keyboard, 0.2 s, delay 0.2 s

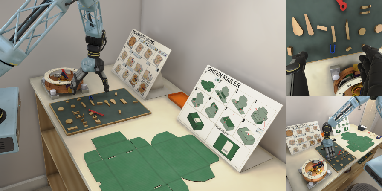R -242 735 1423, -13 99 -4, -94 -13 -32, 149, tips 0 -89 177, 30 86 178, 0 84 178, -30 86 178. Base. Camera 804, 2 47 88, 100 -5 0

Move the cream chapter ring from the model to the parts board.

> a2 r22 w1 e2 x29 thumb 0 4 0 index 0 -7 0 middle 0 -7 0 ring 0 -7 0
